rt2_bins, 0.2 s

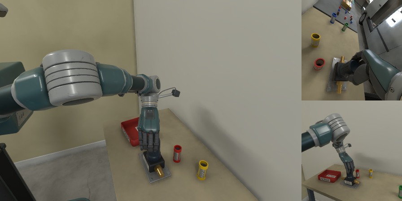R 569 -154 116, -1 0 -100, -24 -97 0, 41, tips 17 21 124, 20 78 125, 4 77 125, -12 71 122, -27 87 110. Base. Camera 455 -590 535, 21 86 -46, 97 -24 -1

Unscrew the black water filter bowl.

0 128 128 128 128 128 162 188 128 128 128 128 128 128 128 128 128 128 128 128 128 128 128 128 128 128
